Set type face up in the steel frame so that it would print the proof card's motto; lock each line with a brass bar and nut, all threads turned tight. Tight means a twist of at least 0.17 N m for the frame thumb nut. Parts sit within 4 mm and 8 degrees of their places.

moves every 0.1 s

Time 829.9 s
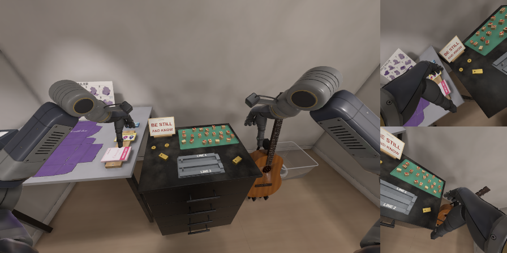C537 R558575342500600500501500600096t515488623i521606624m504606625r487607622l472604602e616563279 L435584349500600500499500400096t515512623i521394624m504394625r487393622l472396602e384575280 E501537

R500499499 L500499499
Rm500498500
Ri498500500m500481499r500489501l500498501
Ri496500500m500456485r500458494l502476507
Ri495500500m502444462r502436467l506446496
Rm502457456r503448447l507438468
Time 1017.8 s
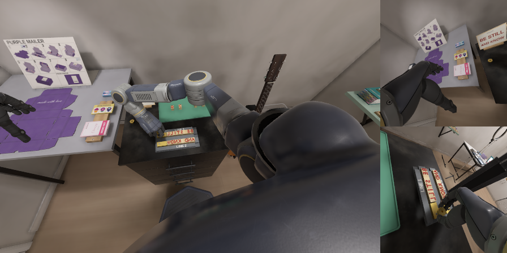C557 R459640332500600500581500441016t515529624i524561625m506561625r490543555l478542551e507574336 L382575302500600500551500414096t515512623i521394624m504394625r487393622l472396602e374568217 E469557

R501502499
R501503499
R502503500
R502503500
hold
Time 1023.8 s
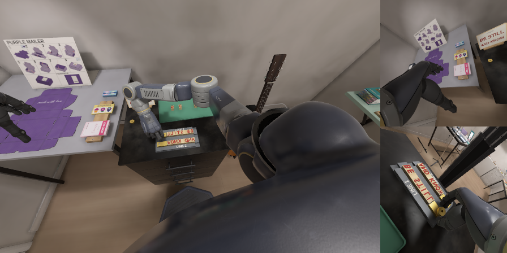C557 R458644331500600499562500421031t515524624i524569626m507570625r490540566l479539559e513578337 L382576302500600500551500414096t515512623i521394624m504394625r487393622l472396602e374568217 E469557

R501500500501460500500e474488492
R501500500500473500500
R502500499500488500500
hold
hold
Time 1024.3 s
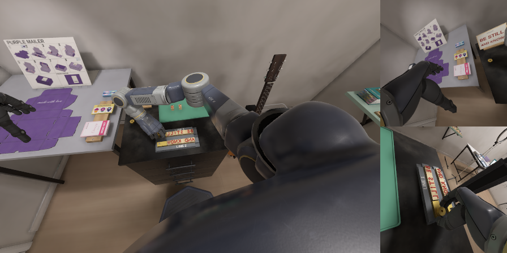C557 R458644332500600500584500445031t515524624i524569626m507570625r490540566l479539559e506574335 L382576302500600500551500414096t515512623i521394624m504394625r487393622l472396602e374568217 E469557

hold
R501500500500500500500t500504500i500494500m500495500
hold
Rt500504500i500494500m500495500
Rt500503500i500494500m500495500
Rt499503500i500499500m500495500
Rt499503500m500495500
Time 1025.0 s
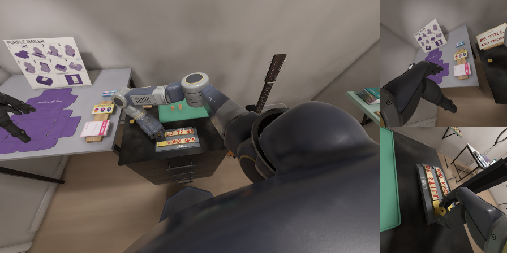C557 R458644332500600500584500445020t515528624i524564626m507562626r490540566l479539559e506574335 L382576302500600500551500414096t515512623i521394624m504394625r487393622l472396602e374568217 E469557

Rt500503499i499496499m500498499
Rt501511497i499491497m499495497r500501498l500500498
Rt501515496i499489497m499494497r500500497
Rt501514496l500500497
R501499499500505500500t501514496m500493497r500500497
R501499499500515500500r500500497l501501498
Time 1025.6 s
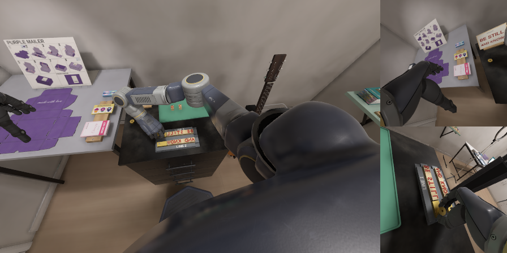C557 R458644332500600500580500440017t515530624i525562626m506561625r490540562l479539556e506575335 L382576302500600500551500414096t515512623i521394624m504394625r487393622l472396602e374568217 E469557

R501499500500529500500l501501498
R502499500500544501500t503514496r500500497l501501498e527510509
R502499500501553501500
R502500500500556500500t504516495i498490497m500492497r500500497l500500498e548515509
R502500500500557500500t504518494i497489496r499501498l499500498
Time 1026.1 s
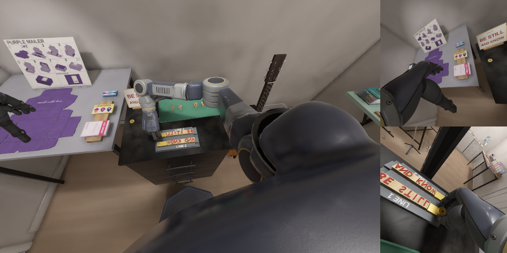C557 R458644332501600500503500400016t514530624i525561626m506562625r491540558l479540553e523581339 L382576302500600500551500414096t515512623i521394624m504394625r487393622l472396602e374568217 E469557

R503499500500557500500t504520494i497488496m500490496e558519500
R503499500500557501500r499501499l500501498e560517495
R503500499500557501500m499490496r500501499
R503500499500555500500l500501499e550510489
R503500499500550500500
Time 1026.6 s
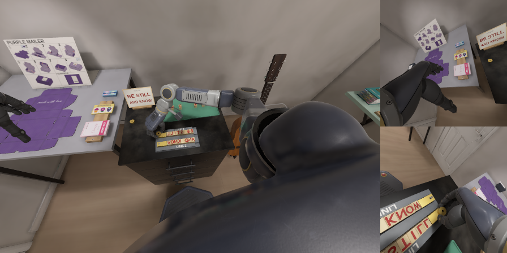C557 R459644332501600499414500449016t514531624i524562626m506562625r490542557l478542551e553589336 L382575302500600500551500414096t515512623i521394624m504394625r487393622l472396602e374568217 E469557

R503500498501546500500t505519494r500501499e530508487
R503500498501544500500e520517484
R502500498501543500500
R502500498501543500500
R502500498500544500500
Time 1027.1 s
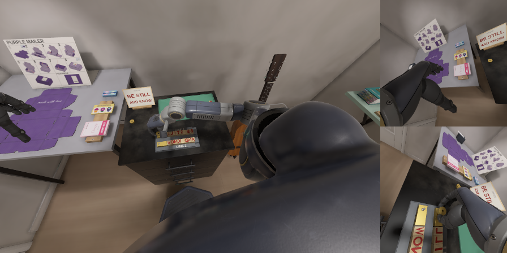C557 R459644332500600499404500529016t514531624i524562626m506562625r490542556l478542551e563597328 L382575302500600500551500414096t515512623i521394624m504394625r487393622l472396602e374568217 E469557

R502500498500547499500
R501500498501551499500
R501500498501554499500t505518493i497486495r500501500
R501499497501547499500
R501500497501535499500e464509494
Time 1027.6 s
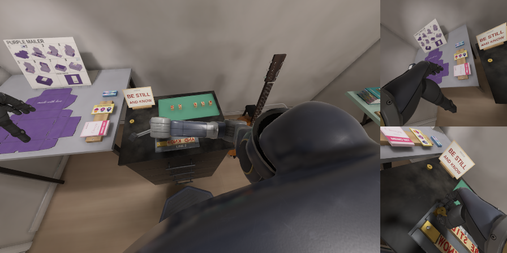C557 R458644332499600499463500593016t516531624i523562626m506562625r490543556l478542551e546614318 L382575302500600500551500414096t515512623i521394624m504394625r487393622l472396602e374568217 E469557

R502500497501520499500
R502499497501508499500
hold
hold
R501499498500498499500t501511497i499491497m500494498
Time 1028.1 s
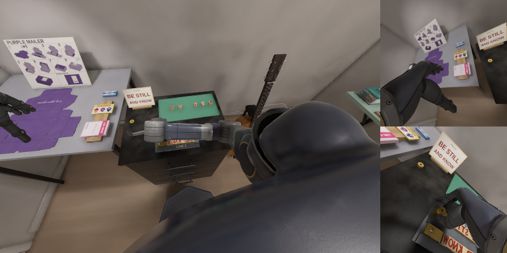C557 R459644332499600500476500597016t517531623i523562626m506561625r490543556l478542551e540615317 L382576302500600500551500414096t515512623i521394624m504394625r487393622l472396602e374568217 E469557

R501499498500495499500t500502500i500498500m500499500
R501499498500485499500t500499500i500501500m500501500
R501500498500473500500t500498500i499503500m500503500e525493505
R501500498500459500500t500497499i499503499m500504499
R502500498500449500500t500494500i500507500m500507500r500499501l500499501e542477513
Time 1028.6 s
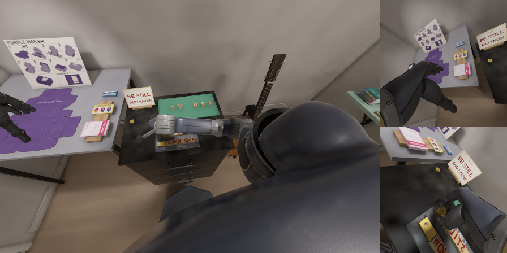C557 R458644331500600500432500574024t516527623i523566626m506566625r490543556l478542551e551612320 L382576302500600500551500414096t515512623i521394624m504394625r487393622l472396602e374568217 E469557

R502499499500448500500t499496500i500506499m500506499r500500503
R502499500500450500500i501504500m501505500r500499504l501498505
R501500500500453500500i500500499m501501500r500499503l501499503
R501500501500456500500t499500501r500498506l500500505
R501499501499458501500i500499500l500499504
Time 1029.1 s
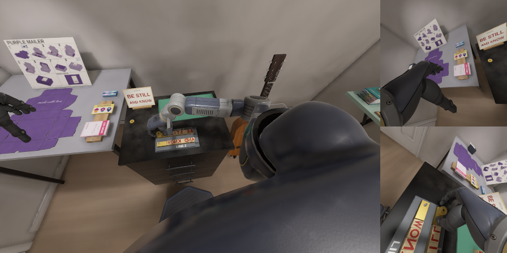C557 R459644332501600500400501493031t515524624i523570625m507570625r490541562l478540556e562594330 L382576302500600500551500414096t515512623i521394624m504394625r487393622l472396602e374568217 E469557

R500499501499457501500r500499505l501499504
R500499500500455500500
R500499499500452500500
R500499499500448500500l500500501
R499499499500444500500e446486512
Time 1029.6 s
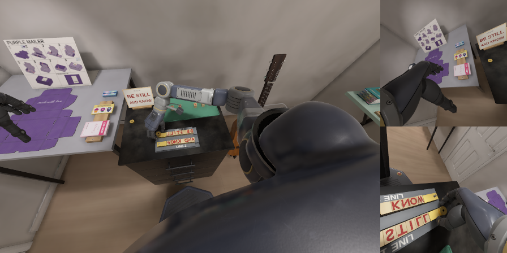C557 R459644332501600500444501417031t515524625i524570626m507570625r490540566l479539559e547589337 L382576302500600500551500414096t515512623i521394624m504394625r487393622l472396602e374568217 E469557

R499499499500443500500
R500499499500444500500e440481503
R501500499500444500500
R501499499500444500500e446481493
R501499499500444500500
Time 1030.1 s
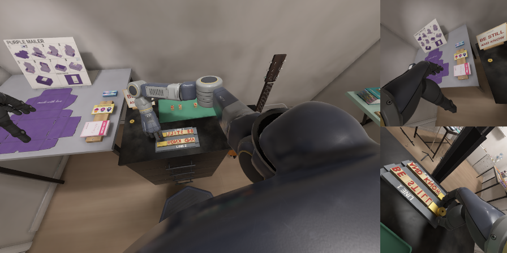C557 R459644332500600500546500411031t515524625i524570626m507570625r490540566l479539560e517579338 L382576302500600500551500414096t515512623i521394624m504394625r487393622l472396602e374568217 E469557

R501499499500450500500
R501500499500461500500
R501500500501475500500e485492495
R501500500501489500500
R502500500500498500500
